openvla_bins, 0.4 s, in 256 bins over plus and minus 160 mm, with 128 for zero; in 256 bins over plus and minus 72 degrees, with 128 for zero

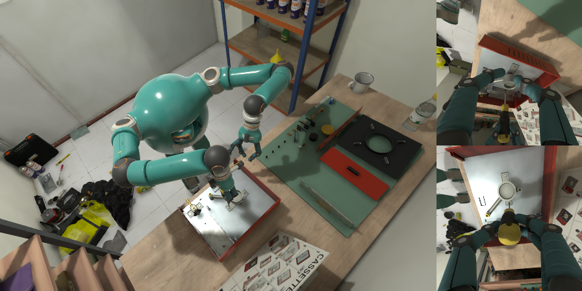R 26 163 808, 12 55 83, 59 63 -50, 22, tips 0 -21 144, 12 17 146, -12 20 146. L 117 47 920, -3 79 62, 88 31 -36, 42, tips 0 15 146, 12 -15 147, -12 -74 146. Base. Camera 972, -13 -54 -83

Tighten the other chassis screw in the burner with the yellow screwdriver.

128 129 129 128 129 128 14 128 128 128 128 128 128 128 128 128 128 128 128 128 128 128 86 128 128 128 128 128 128 128 128 128 128 128 128
